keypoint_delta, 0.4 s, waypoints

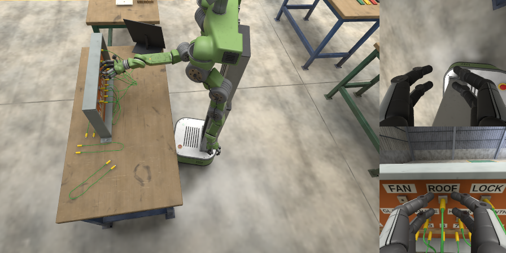R -479 999 947, -95 24 -18, -18 -1 98, 31, tips 18 -24 146, 18 23 146, -18 27 147, -18 -25 147. L 324 1541 642, 26 96 -15, -96 27 11, 40, tips 18 28 147, 18 -28 147, -18 -28 147, -18 28 147. Base. Camera 2112, 7 87 49, 100 -8 0

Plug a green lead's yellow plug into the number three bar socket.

R555485508500500496498500505t500499501i500502500m500499500r500500500 L500500500496501501505499500t500500500i500500500m500500500r500500500
